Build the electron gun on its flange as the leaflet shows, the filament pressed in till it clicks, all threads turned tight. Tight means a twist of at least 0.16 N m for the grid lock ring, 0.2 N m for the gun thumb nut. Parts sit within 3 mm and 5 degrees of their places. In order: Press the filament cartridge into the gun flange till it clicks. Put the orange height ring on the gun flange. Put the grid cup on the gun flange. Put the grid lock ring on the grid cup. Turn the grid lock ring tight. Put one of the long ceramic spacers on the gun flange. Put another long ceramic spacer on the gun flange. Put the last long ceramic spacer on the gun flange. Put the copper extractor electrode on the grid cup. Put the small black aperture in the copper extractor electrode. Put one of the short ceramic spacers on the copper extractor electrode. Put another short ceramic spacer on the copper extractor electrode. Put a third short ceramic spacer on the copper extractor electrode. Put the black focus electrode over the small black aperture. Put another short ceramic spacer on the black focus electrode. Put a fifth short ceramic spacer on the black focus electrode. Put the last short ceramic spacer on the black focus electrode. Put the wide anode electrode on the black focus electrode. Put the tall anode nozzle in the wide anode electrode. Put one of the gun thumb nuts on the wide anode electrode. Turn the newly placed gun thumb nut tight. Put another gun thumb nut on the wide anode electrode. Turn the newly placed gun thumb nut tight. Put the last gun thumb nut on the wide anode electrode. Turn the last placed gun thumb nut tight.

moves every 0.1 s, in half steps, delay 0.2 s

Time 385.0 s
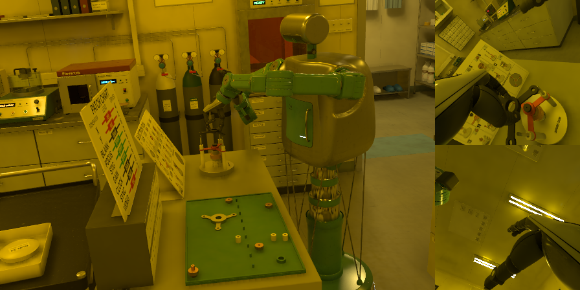C518 R495584732415463463533407515096t515488623i521606624m504606625e524605817 L487622696500600499593500463020t515477624i515431625m507455562e547567625

hold
hold
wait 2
L498502499498498499500
L498504499
L500506500500496497500
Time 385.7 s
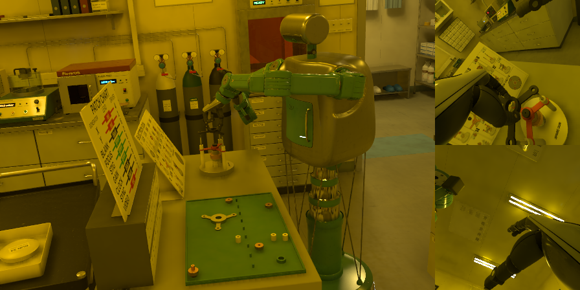C518 R495584732415463463534407515096t515488623i521606624m504606625e524605817 L486623697500600499593500463020t515477624i515431625m507455562e547567626

L500510500
L500512500
L500512500
L500512500
L500508500
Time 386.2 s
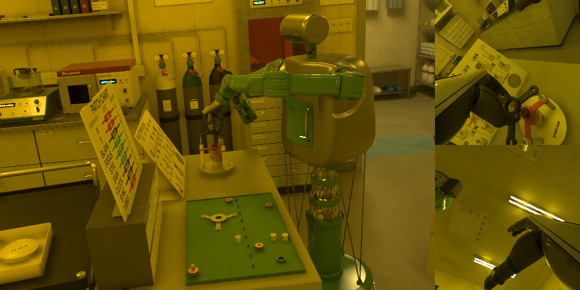C518 R495584732415463463533407515096t515488623i521606624m504606625e524605817 L486626697501600499594499465020t515478624i515431625m507455562e547568627

hold
hold
L500508500
L500514500
L500516500
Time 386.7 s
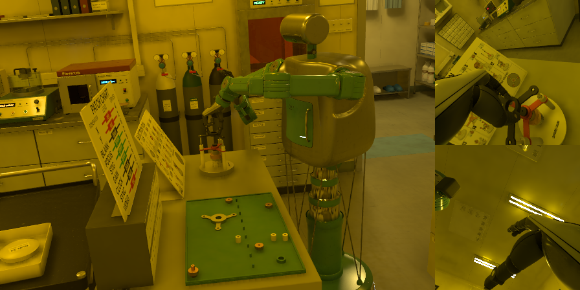C518 R495584732415463463533407515096t515488623i521606624m504606625e524605817 L486627697501600499593499465020t514478624i515431625m507455562e546569627

L500512500t500482495
hold
hold
hold
L500516500
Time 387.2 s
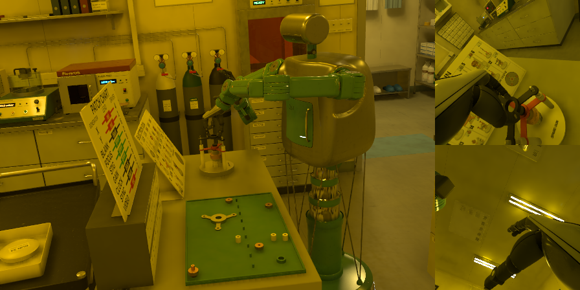C518 R495584732415463463533407515096t515488623i521606624m504606625e524605817 L486630697501600499593499465020t514478624i515431625m507455562e546571627

L500530500500500503500
L500530500
L500522500
hold
L500504500
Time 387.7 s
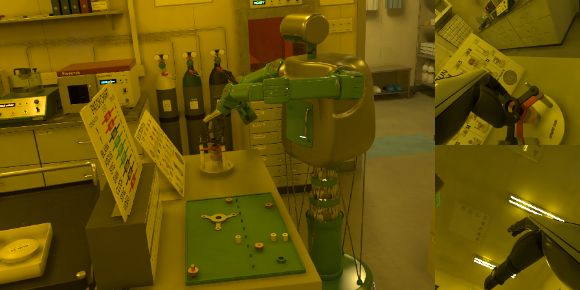C518 R495584732415463463533407515096t515488623i521606624m504606625e524605817 L486635697500600499594500465020t514478624i515431625m507455562e546574627

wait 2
Lt501491498i502509498
Lt500501500i500501500
Li500499500
L500498500t500501500i500498500
L500484500t500501500i500498500
L500462497t500502500i500498500e503470500
L503434490t501506500i500494500m500501504
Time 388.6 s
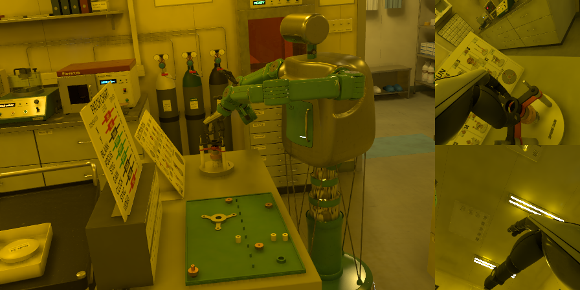C518 R495584732415463463533407515096t515488623i521606624m504606625e524605817 L486634697500600499594500465024t513480624i515428625m507455562e546574627

L507418475t501505500m500502507
L515438446500494500500t501503500m500502507
L523470416500486497500i500498500m500500507
L527502401500482497500e542494424
L526518399500480500500m500500503e544502428
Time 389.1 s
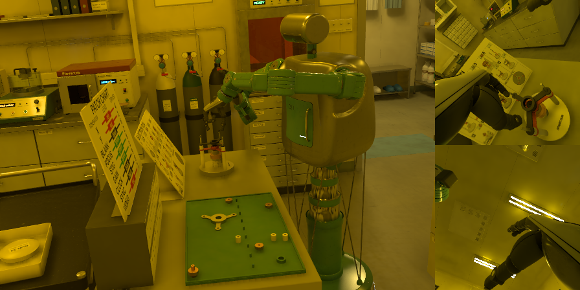C518 R495584732415463463533407515096t515488623i521606624m504606625e524605817 L490620684500600499596499471030t514485624i515422625m507457572e551565617

L528526400500480500500m500500502e548508429
L528526400500480500500e551508436
L528526397498480499500
L526526399498480499500
L528528400500480500500
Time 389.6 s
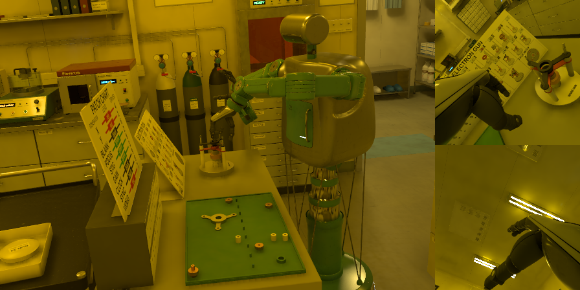C518 R495584732415463463534407515096t515488623i521606624m504606625e524605817 L497626656500600499599500489031t514485624i515422625m507456574e565567598

L528526400500480500500
L528526397500480500500e567512454
L526526399498480499500e564508461
L528526400500480500500e566514465
L528526400500480500500e565516470
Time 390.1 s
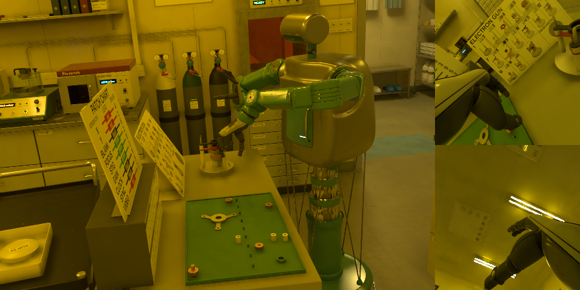C518 R495584732415463463533407515096t515488623i521606624m504606625e524605817 L504633632500600499600500506031t514485624i515422625m507456574e582571585

L526526399500480500500e564514474
L526526399498480499500e560514479
L528526400498480499500e560514481
L529526398500480500500e554514486
L526526399500480500500e549512490
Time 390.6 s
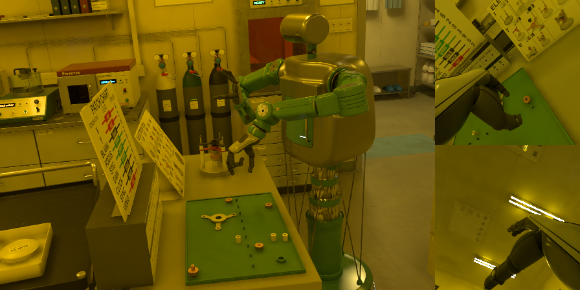C518 R495584732415463463534407515096t515488623i521606624m504606625e524605817 L512640605500600500597500524031t514485624i515422625m507456574e599576578

L526526399500480500500e547510492
L528526400500480500500e539508495
L529526398500480500500
L526524399499480502500
L528528400500480500500
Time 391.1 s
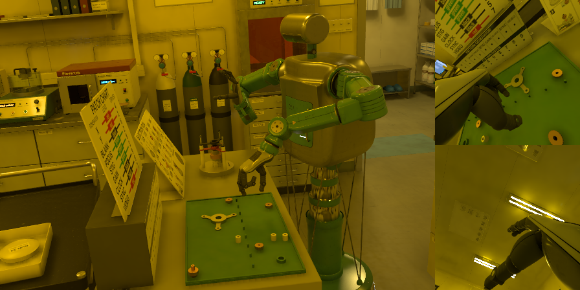C518 R495584732415463463534407515096t515488623i521606624m504606625e524604817 L519646577500600500591500542031t514485624i515422625m507456574e611578576

L526526399500480500500
L526524399497480500500
L526522406497482500500
L523520419500484500500
L516516441500488500500
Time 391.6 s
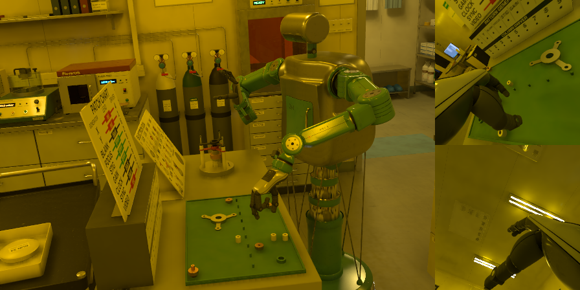C518 R495584732415463463533407515096t515488623i521606624m504606625e524604817 L526653551500600500582500557031t514485624i515422625m507456574e615581576

L508510463499492502500
L504504482e496496499
hold
hold
hold
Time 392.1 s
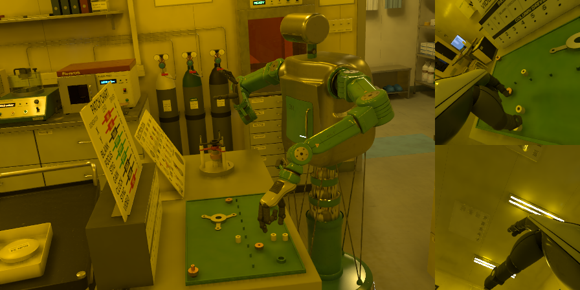C518 R495584732415463463533407515096t515488623i521606624m504606625e524605817 L529656542499600500578501562031t514485624i515422625m507456574e614582576

L502510501t500497500i500503500
L502524501t500491500i500508500
L500532500501500498500t501498500i501501500
L500534500t501493499i501507499m500500499
L500528500t500498500i500504500m499500500
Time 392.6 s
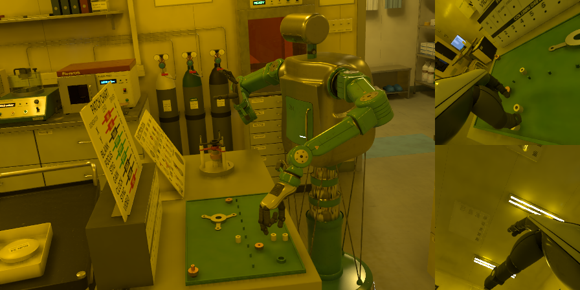C518 R495584732415463463534407515096t515488623i521606624m504606625e524605817 L529661542500600500578500562024t515480624i515426625m507456574e612583576

L501520498t500497500
L500510500t500498501i500503501m500500501
Lt500497500
Lt500495499i500505499m501500500
Lt501488497i501513497m500500497
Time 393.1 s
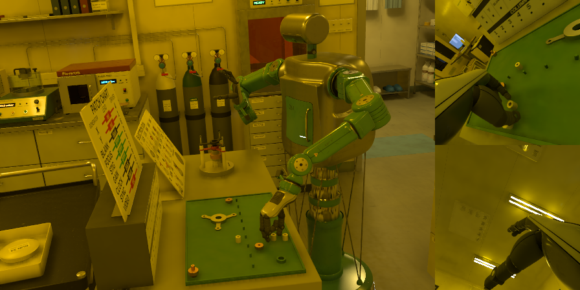C518 R495584732415463463533407515096t515488623i521606624m504606625e524605817 L529664542500600500578500562016t515475624i516432626m506456574e611585576

Lt500497500i500503500m499500500
Lt500499501i500501501m500500501
Lt499504501i499497501
Lt500496499i500505498m500500499
Lt500490498i501511497m500500497
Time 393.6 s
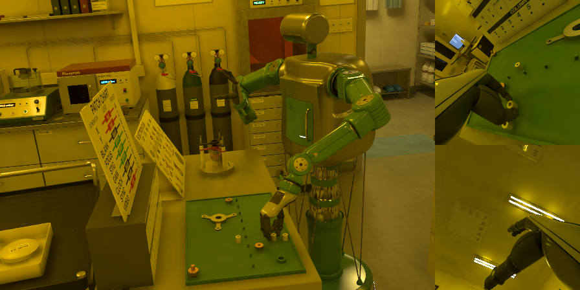C518 R495584732415463463533407515096t515488623i521606624m504606625e524605817 L529664542500600500578500562009t515471624i516437625m506457574e611585576

Lt500497501i500503501m499500500
Lt500502501i500497501
Lt501497499i500501499m500500501
Lt501492497i501507497m501500497
Lt501487497i501511497
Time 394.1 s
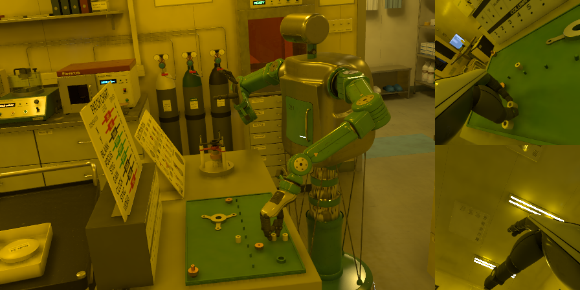C518 R495584732415463463534407515096t515488623i521606624m504606625e524605817 L529664542500600500578500562005t515469624i516440625m506457574e611585576

L500498500t500491498i501509498m500500497
L500484503t500495499i501505499m500500497
L497466513t501497499i501504499m500500497
L490460545500502500500m500500497
L481460576500504500500m500500497
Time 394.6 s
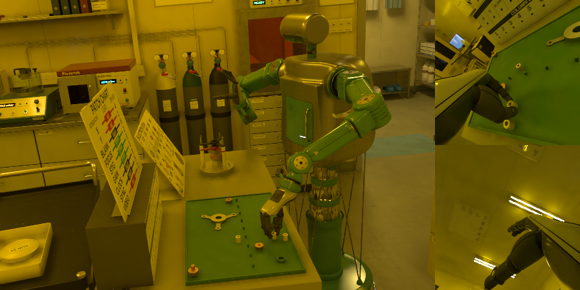C518 R495584732415463463534407515096t515488623i521606624m504606625e524605817 L529660544500600500578500562003t515467624i516441625m507456568e612584576

L477464594500506500500e506484499
L475464600500508500500t500495499m500499499e493484499
L476466601500508500500t501493498i501506498m500499498e484488500
L476468601501508498500t501492498i501507498
L476468601501508498500t501491498i501508497m500500498
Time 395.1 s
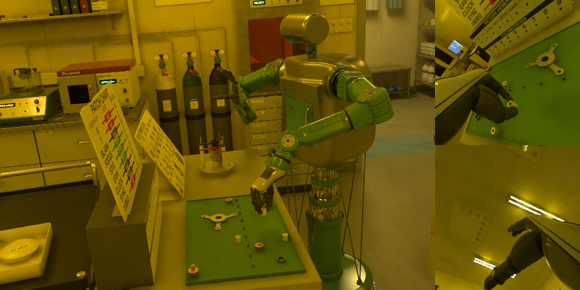C518 R495584732415463463533407515096t515488623i521606624m504606625e524605817 L522650569499600499582501557004t515467624i516441625m507455565e613580576

L476468601500508500500t501490498i501509497
L476466601500508500500t501490497i501510496m500500499
L476466601501506498500t501489497i501510497e450484509
L476468601501506498500e442480513
L475468603500508500500e440480514
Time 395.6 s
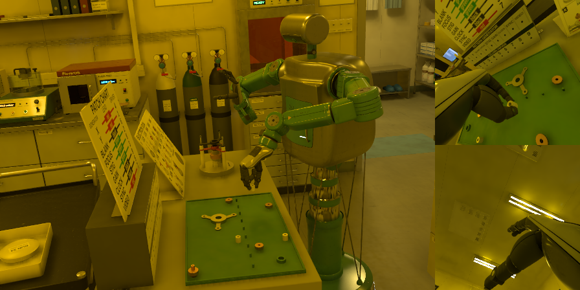C518 R495584732415463463534407515096t515488623i521606624m504606625e524605817 L517642594500600500585500552003t515466624i516442625m507455563e603577577

L475468603500508500500e433482521
L475466600501508498500e432482525
L475466600501508498500e431480530
L476468601500508500500e429480536
L476468601500506500500t501494498i501507498m500500499e425480543
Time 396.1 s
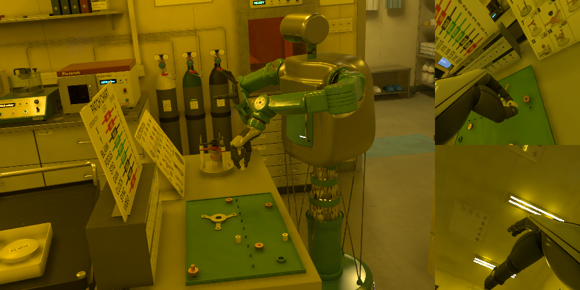C518 R495584732415463463534407515096t515488623i521606624m504606625e524605817 L510632624500600500589500546003t515466624i516441625m507455563e586572583

L476466601500506500500t502492498i502509497e429476548
L476466601500508500500t502491498i502510497e430476557
L476466601502508501500t502489497i502511496
L476474601501508498500t501490497i501509497
L474478604500508500500t501489496i501510496
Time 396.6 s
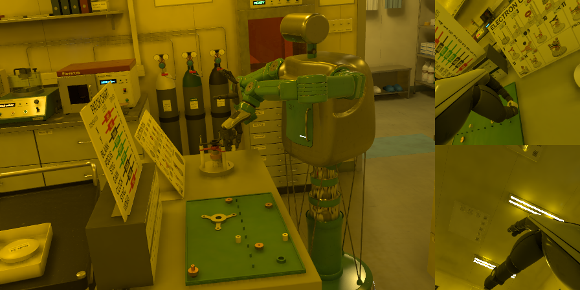C518 R495584732415463463534407515096t515488623i521606624m504606625e524605817 L504624648500600500591500540003t515467624i516442625m507455562e566567597

L474486604502508501500t501493498i500507498e441488578
L477492604502506501500t501494498i500506498m500500501
L477498597500506500500t501493498i501507498
L480504586500506500500t501492498i501509497
L486506563t502491498i502510497
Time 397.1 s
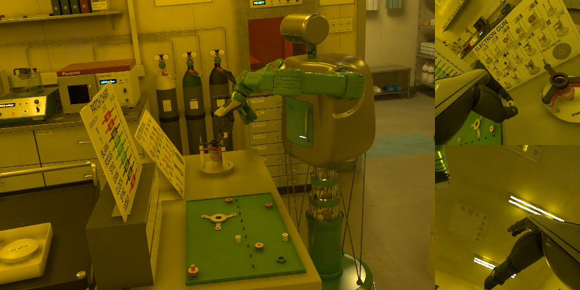C518 R495584732415463463534407515096t515488623i521606624m504606625e524605817 L497621678501600500594500534003t515467624i516441625m507455563e551565618

L490504538502504501500t502489497i502511496
L495502516t501491497i501509497m500499499
Lt501495498i501505498
L500500500t501496499i501504499m500500501
Lm500501502
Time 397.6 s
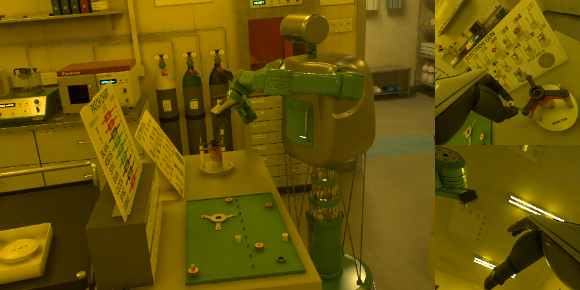C518 R495584732415463463533407515096t515488623i521606624m504606625e524605817 L495622685500600500595500532004t515467624i516442625m507455562e547566625

Li500504499m500501503
L500502500499500502500
L500504500
L500504500497500500500
L500506500497500500500
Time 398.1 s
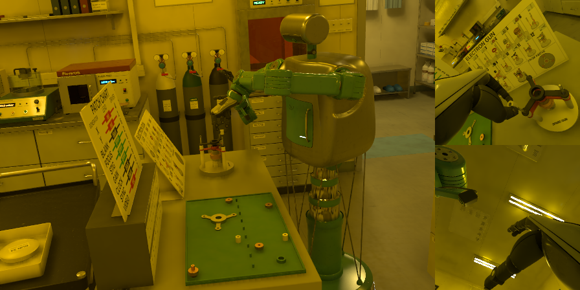C518 R495584732415463463533407515096t515488623i521606624m504606625e524605817 L495622685499600499595501532004t516467624i516441625m507456565e547566626

L500508500
L500512500e499496504
L500514500e500500500
L500512500
hold
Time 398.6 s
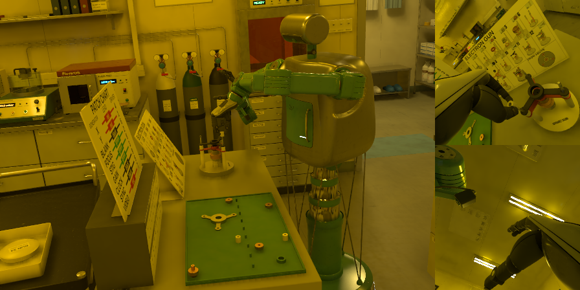C518 R495584732415463463533407515096t515488623i521606624m504606625e524605817 L495625685499600498595501532004t516467624i516441625m507456565e547566626

L500502500
hold
hold
L500512500
L501522498
L500532500
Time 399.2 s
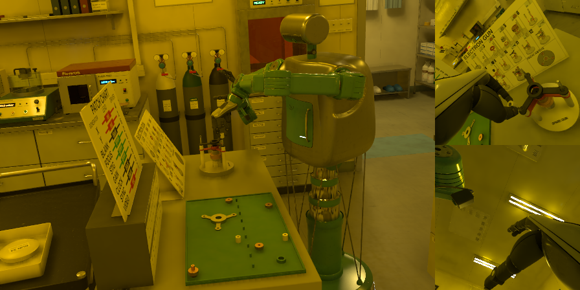C518 R495584732415463463534407515096t515488623i521606624m504606625e524605817 L495627685499600498595501532004t516467624i516441625m507456565e547567626

L500534500
L500528500
L500516500
L500508500
hold
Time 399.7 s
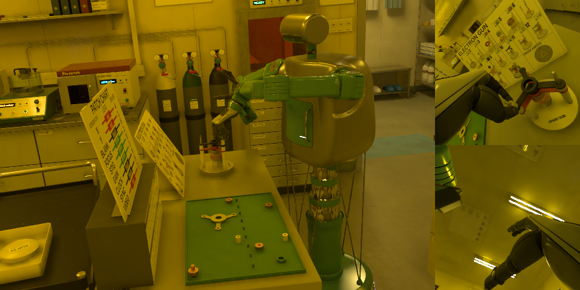C518 R495584732415463463533407515096t515488623i521606624m504606625e524605817 L495634685499600498595501532004t516467624i516441625m507456565e546572627

hold
hold
Lt500495499
L501502498
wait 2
Li501505498
Lt500494498i501507498
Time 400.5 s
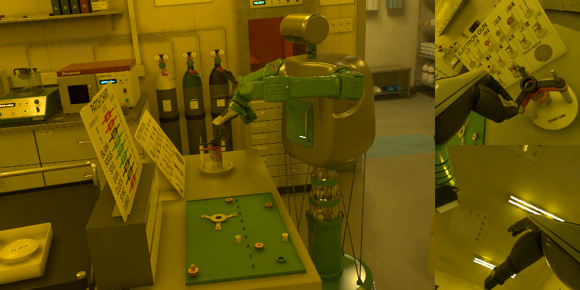C518 R495584732415463463534407515096t515488623i521606624m504606625e524605817 L495634685499600498595501532004t515467624i516441625m507456565e546572626

Lt500495499i501505499m500500499
Lt500498500i500502500m500500499
Lt500501500i500499500m500500501
Lt500502500i500499500m500500501
L498498499t500502500i500498500
L501484496t500503500i499497500
L503474487t500505500i499494500m500500501
L512488453m500501503e518484461
L519508421i500496500m499501504
